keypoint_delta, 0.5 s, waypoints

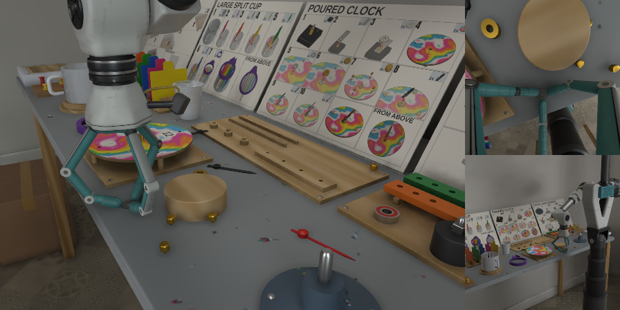R -150 304 477, 0 100 0, -36 0 -93, 18, tips 0 -15 167, 14 8 167, -14 8 168. Camera 284, 0 39 92, 100 0 0

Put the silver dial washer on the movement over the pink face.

R500476503495500486506500514t500503499i494497497m506497497
